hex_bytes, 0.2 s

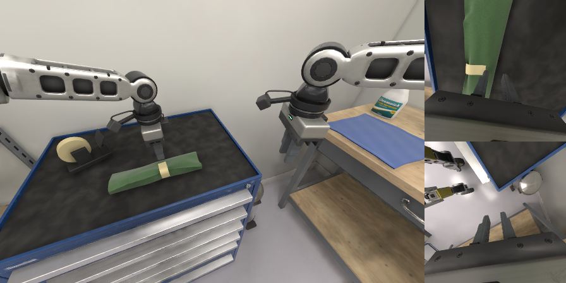R 189 280 285, 0 100 0, 0 0 100, 24. L -166 346 360, 0 100 1, -34 -1 94, 28. Base. Head 0 40. Camera 402, 0 64 76, 100 0 0

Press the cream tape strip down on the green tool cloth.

800800800800800800C887FA6A477E76F805804E79800800800800800
